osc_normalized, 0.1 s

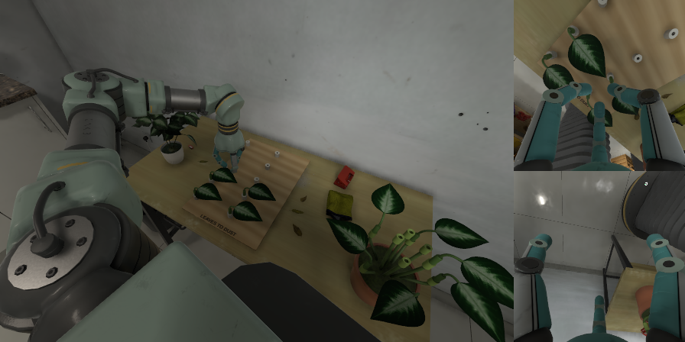R 252 -430 201, 0 0 -100, 16 99 0, 142, tips 0 -82 147, 71 41 147, -71 41 147. L 434 461 178, -1 4 -100, 100 1 -1, 28, tips 0 22 146, 19 -11 146, -19 -11 146. Base. Head 40 46. Camera 85 52 702, 53 44 -72, 64 -77 0

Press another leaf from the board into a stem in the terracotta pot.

[0.000, 0.002, 0.001, 0.000, 0.000, 0.000, -1.00, 0.000, 0.000, 0.000, 0.000, 0.000, 0.000, 0.000, 0.000, 0.000, -0.015, 0.137, -0.062, 0.011, -0.005, -0.111, 0.73, 0.000, -0.036, -0.020, -0.042, 0.027, -0.020, 0.048, 0.034, -0.020, 0.000, 0.000, 0.000, 0.000, 0.000]
